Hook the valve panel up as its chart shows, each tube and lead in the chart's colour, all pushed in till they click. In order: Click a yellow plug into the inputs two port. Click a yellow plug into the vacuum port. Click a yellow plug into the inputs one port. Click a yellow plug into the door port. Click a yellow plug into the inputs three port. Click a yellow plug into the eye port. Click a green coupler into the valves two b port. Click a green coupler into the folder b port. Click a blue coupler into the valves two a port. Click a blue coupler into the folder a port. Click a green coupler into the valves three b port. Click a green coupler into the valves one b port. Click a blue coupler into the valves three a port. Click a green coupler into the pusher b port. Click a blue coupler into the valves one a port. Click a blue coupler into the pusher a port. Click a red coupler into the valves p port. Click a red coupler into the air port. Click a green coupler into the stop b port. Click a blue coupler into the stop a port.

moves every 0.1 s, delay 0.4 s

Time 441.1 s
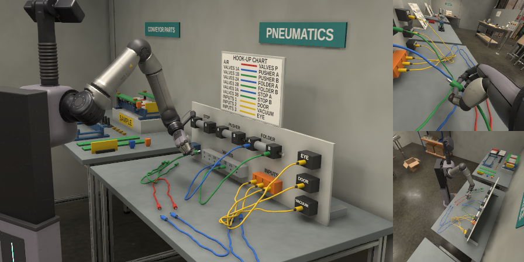C513 R500623665559581494490500400003t515527590i516548591m506538553r491535547e448525668

R491452492491500496500
R490448491490499496500t501513494i502487493r500501499
R490447490489500496500t502515492i503485491
R492448488489501496500t502518491i503483489
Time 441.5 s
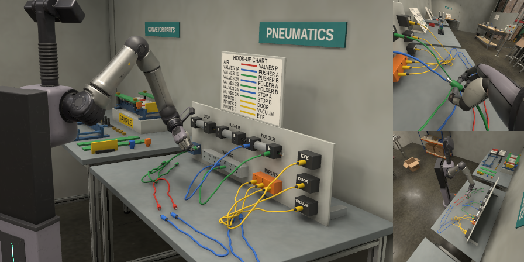C513 R499615664560579490490496401003t515527590i516548591m506538553r491535547e444521666

R497452483488503494500t503520489i504481486
R503456478488505493500t503522487i504480484
R508461471487508492500t503521488i505480485
R513464467486510491500t502517491i504484489m500501499
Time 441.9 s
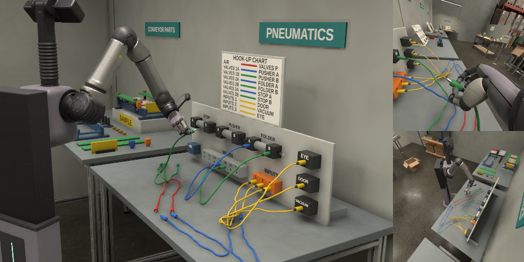C513 R496597660564575481490484402003t515527590i516547592m506538553r491536547e433513662

R515467465486510491500t502512494i503488492
R514470466487509492500t501511495i502489493
R511476472489507494500t501512494i503487492
R507482480492505495500t500511495i502488493
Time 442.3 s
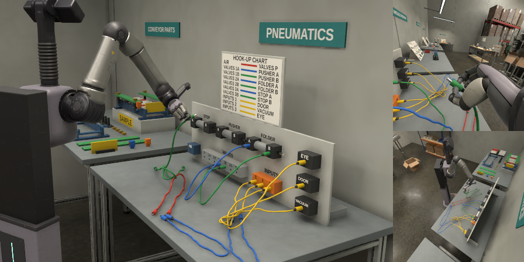C513 R498583650568565466481471406002t515528590i515547592m506538553r491536547e428510660

R503489489495503497500t501514493i502486491
Rt501511495i502488493
hold
Rm500499501
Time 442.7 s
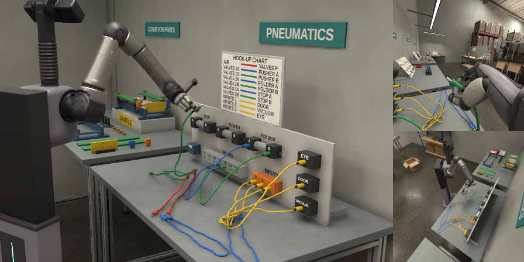C513 R503574640569554452470461413003t515527590i516548592m506538552r491536547e429511662

hold
hold
hold
hold
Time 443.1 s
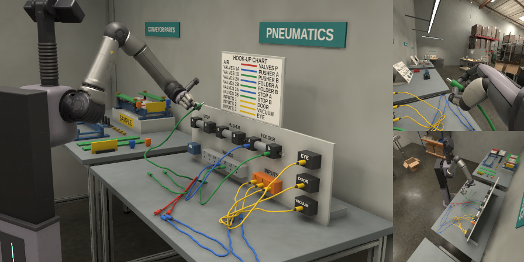C513 R503573638569552450468460414003t515527590i515548592m506538552r491536547e429511662

hold
hold
R499500501
hold
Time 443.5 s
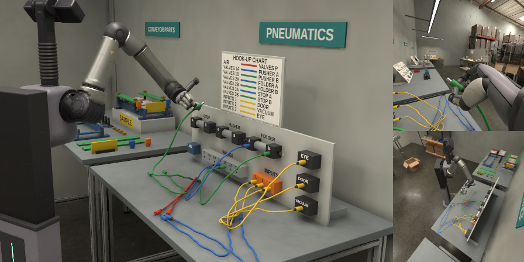C513 R503573638569552450468460414003t515527590i515548592m506538553r491536547e429511662

hold
hold
hold
hold
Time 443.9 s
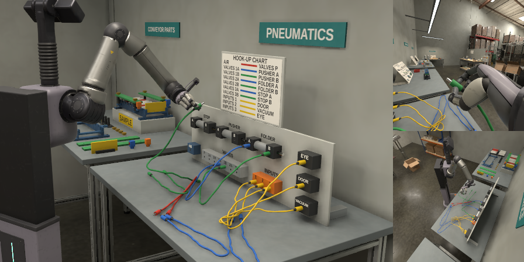C513 R503573638569552450468460414003t515527590i515548592m506538553r491536547e429511662

hold
hold
hold
hold
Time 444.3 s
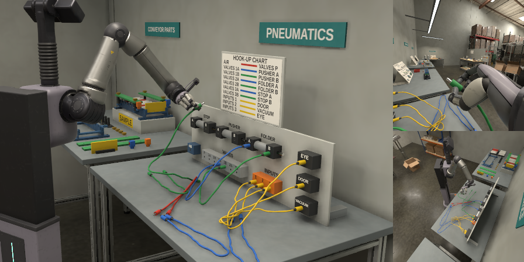C513 R503573638569552450468460414003t515527590i515548592m506538553r491536547e429511662

hold
hold
hold
hold
